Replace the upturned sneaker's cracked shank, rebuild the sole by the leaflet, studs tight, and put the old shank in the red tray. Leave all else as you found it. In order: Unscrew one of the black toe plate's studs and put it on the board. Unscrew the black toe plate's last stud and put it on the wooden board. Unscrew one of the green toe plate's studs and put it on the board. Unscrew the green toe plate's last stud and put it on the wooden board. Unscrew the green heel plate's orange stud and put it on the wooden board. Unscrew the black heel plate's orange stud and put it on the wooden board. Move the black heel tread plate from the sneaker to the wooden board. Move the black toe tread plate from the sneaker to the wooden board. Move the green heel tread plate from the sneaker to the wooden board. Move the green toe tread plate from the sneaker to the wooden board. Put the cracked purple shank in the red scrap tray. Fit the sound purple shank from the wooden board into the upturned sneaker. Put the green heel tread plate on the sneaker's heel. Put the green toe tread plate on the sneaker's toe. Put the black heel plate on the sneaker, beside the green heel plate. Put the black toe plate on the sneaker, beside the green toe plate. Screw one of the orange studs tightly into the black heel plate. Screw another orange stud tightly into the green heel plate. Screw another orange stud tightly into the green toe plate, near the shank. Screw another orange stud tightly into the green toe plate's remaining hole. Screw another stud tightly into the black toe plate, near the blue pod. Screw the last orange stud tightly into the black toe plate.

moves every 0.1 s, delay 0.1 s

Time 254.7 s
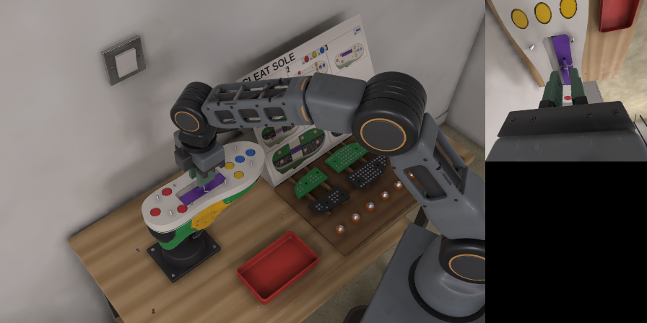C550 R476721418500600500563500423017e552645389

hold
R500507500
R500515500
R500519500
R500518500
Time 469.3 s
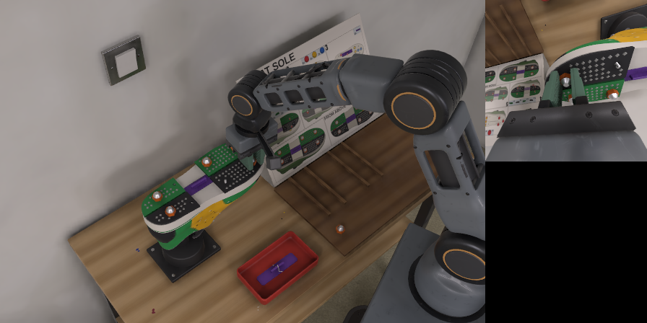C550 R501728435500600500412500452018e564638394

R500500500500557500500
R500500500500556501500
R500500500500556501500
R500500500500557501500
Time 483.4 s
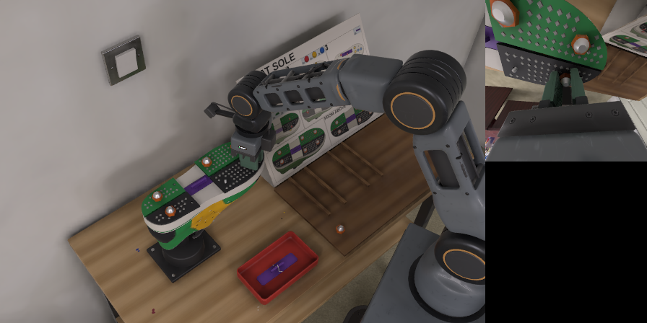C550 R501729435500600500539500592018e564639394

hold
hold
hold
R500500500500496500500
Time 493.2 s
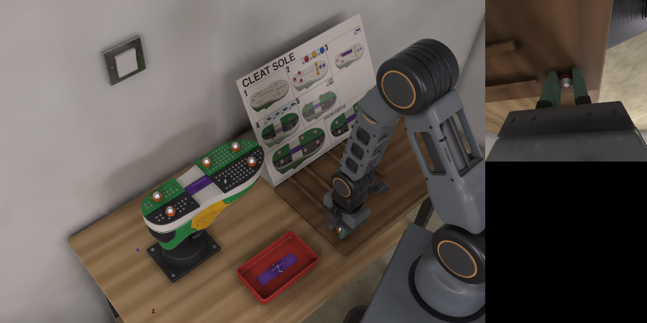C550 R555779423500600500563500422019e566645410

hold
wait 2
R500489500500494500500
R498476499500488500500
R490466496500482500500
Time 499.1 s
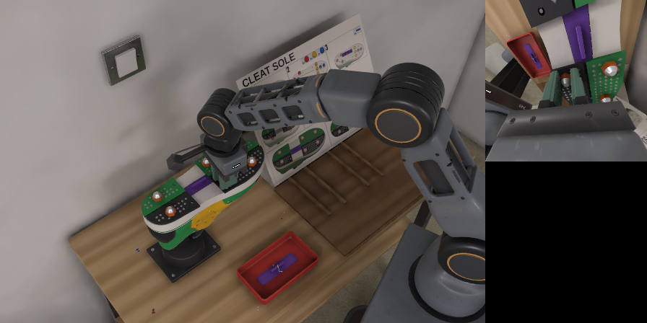C550 R487728422500600500456500590018e557642390

R500501501500552500510
R500501501500532500509
R500501501500511500500
hold
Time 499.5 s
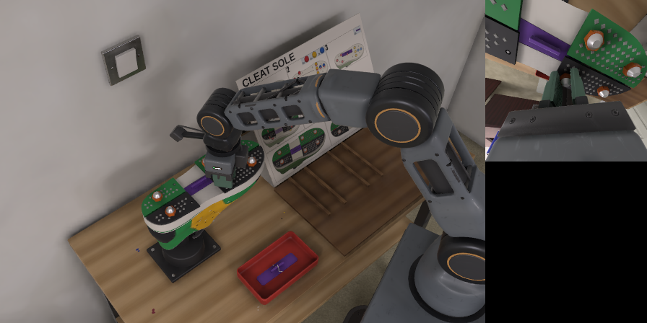C550 R487728422500600500523500597018e557642390

hold
hold
R500500499500496500500
R500500500500476500500
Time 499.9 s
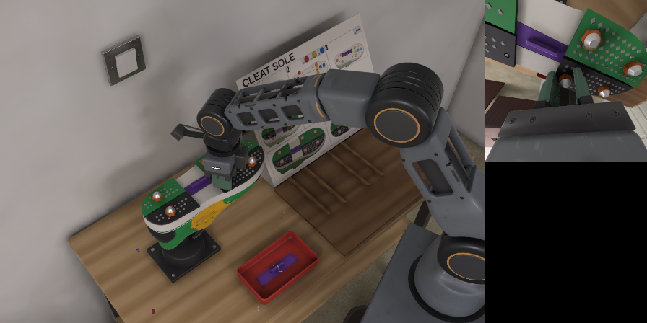C550 R487729422500600500525500597027e557642390

R500500500500454500500
R500500500500445501500
R500500500500444501500
R500499500500444500500
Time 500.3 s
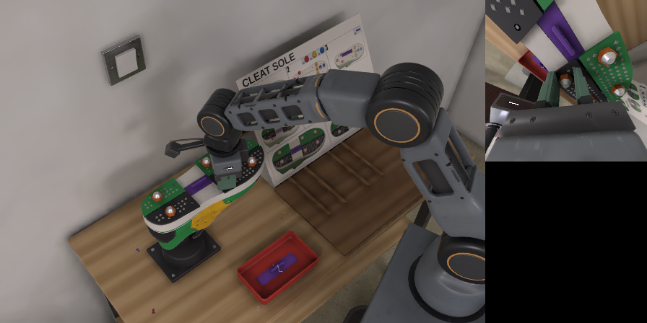C550 R487729422500600500467500595027e557642390

R500499500501443500500
R500500500501443500500
R500500500500444500500
R500500500500444500500
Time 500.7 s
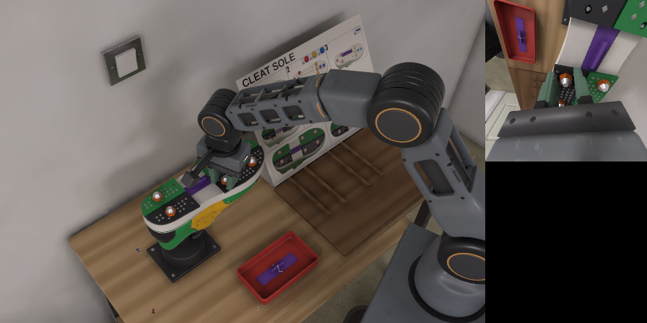C550 R487729422500600500407500536027e557641390

R500500500500443500500
R500500500500443500500
R500500501500444500500
R500500501501444500500
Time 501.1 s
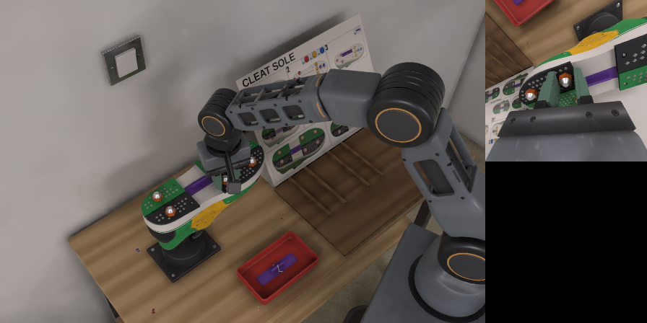C550 R487729422500600500413499451027e557642390

R500500500501443500500
R500500499500443500500
R500499500500444500500
R500499501501443500500
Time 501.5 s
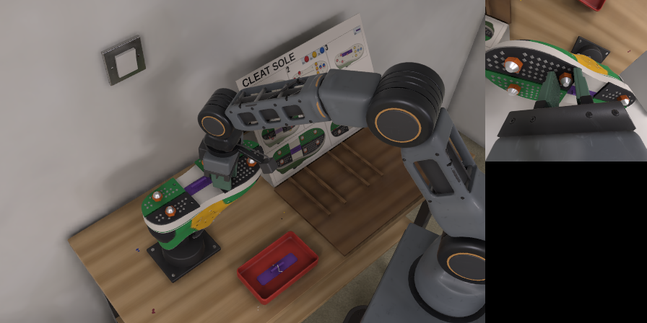C550 R487729422500600500481500402027e557642390

R500500500501443500500
R500500499500444500500
R500500500500443500500
R500500501501443500500
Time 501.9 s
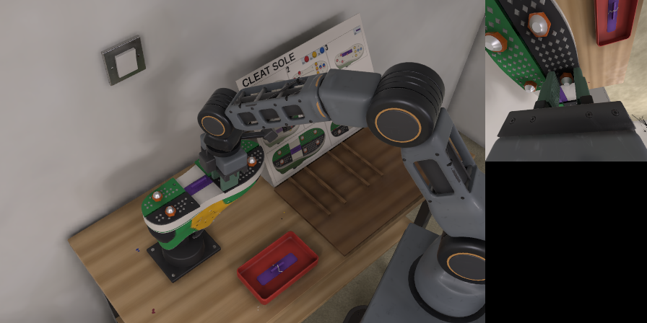C550 R487728422500600500563500422027e557641390

R500500500501443500500
R500500499500443500500
R501500500500448500473
R501500501500468500500
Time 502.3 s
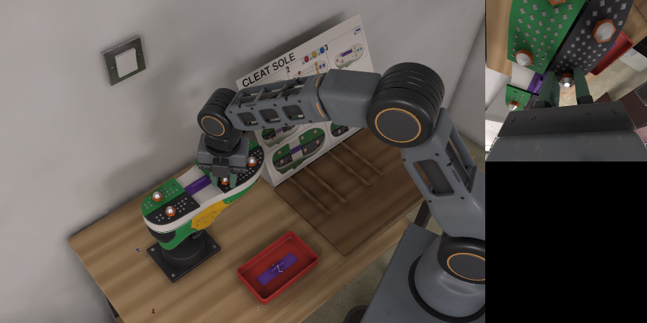C550 R487728422500600500600500498027e557642390

R500500500500489500500
hold
hold
hold
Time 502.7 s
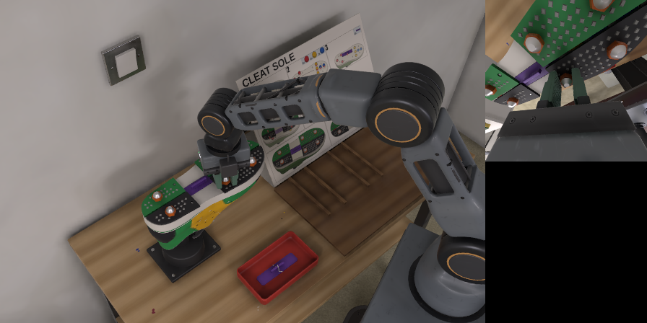C550 R487728422500600500596500527018e557642390

R499500500500504500500
R499500500500524500500
R499500500500546500500
R499500500500555500500
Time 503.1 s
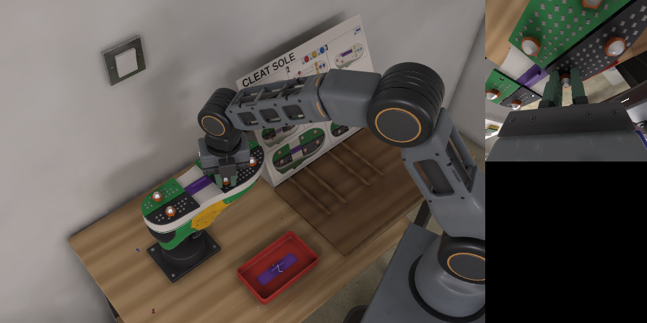C550 R487728422500600500599500511018e557642390

R499500500500557500500
R499500500500557500500
R499500500500557500500
R499500500500557500500
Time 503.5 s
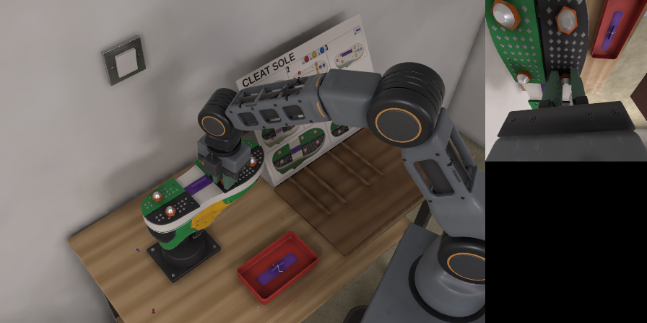C550 R487728422500600500574500433018e557642390

R499500500500558500500
R499500500500558501500
R499500501500557501500
R499500501500557501500
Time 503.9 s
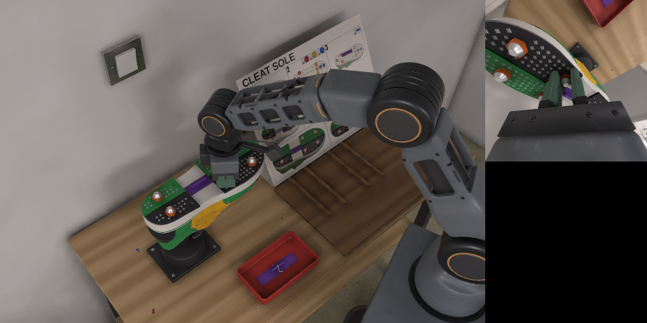C550 R488729422500600500496500400018e557641390

R499500501500558501500
R499500501500557500500
R499499501500557500500
R499499501500558501500
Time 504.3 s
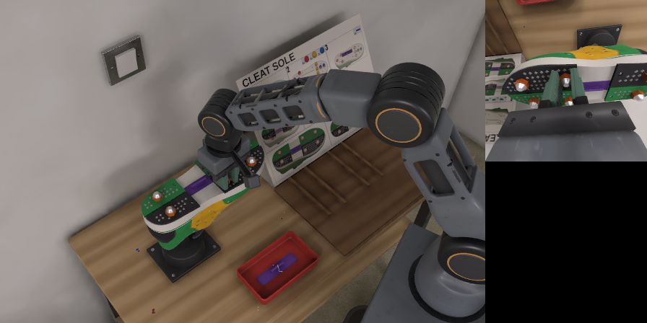C550 R487729422500600500421500439018e557642390

R499500501500558501500
R499500501500557500500
R499500501500557500500
R499500501500557500500
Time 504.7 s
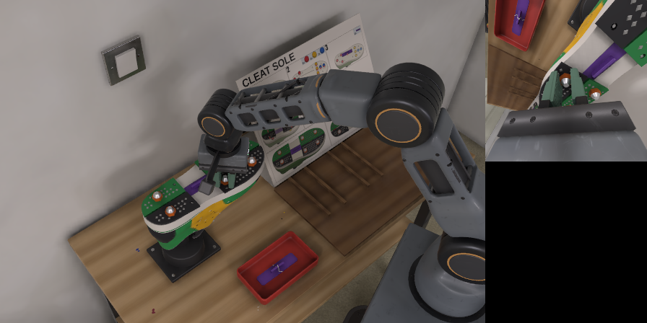C550 R487729422500600500402500522018e557642390

R499500501500557500500
R499500501500557501500
R500500501500557501500
R500500501500557501500
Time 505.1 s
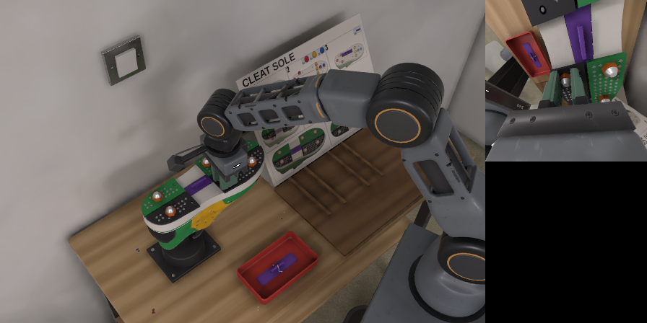C550 R487729422500600500454500589018e557642390

R500499501500553500500
R500499501500533500500
hold
hold
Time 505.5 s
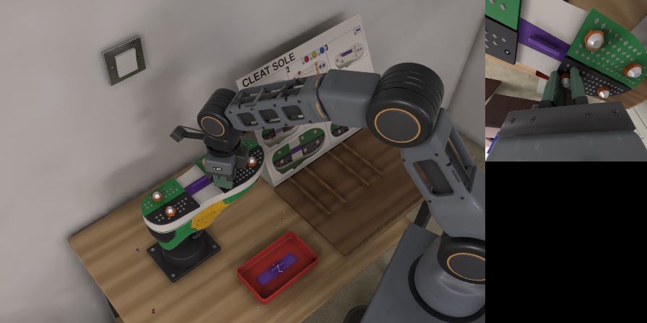C550 R487729422500600500524500597018e557642390

R500499501500500500500
hold
R500499501500500500510
R500499501500500500509
hold
R500500500
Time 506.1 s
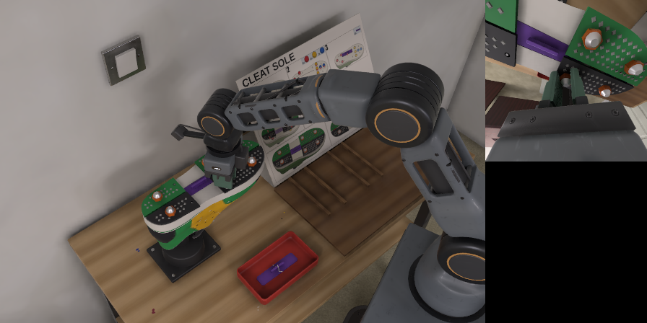C550 R487729422500600500526500597020e557642390

R500500499500495500500
R500500499500475500500
R500500500500454500500
R500500500500445500500
